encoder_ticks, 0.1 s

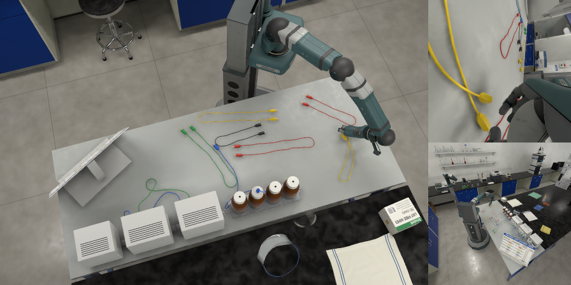R joints 25 74 55 101 129, 502 -186 27, -13 57 -81, -97 -23 0, 13, tips 17 27 107, 17 67 108, 6 44 74. Torso joints 661. Base. Camera 297 -1255 1943, -17 37 -91, 93 37 -3
2330,2895,2671,3192,3521,13,17,27,107,17,67,108,6,44,74,661,0,0,2048

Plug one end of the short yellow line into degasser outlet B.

2330,2901,2663,3197,3522,14,17,27,107,18,66,108,7,44,73,661,0,0,2048
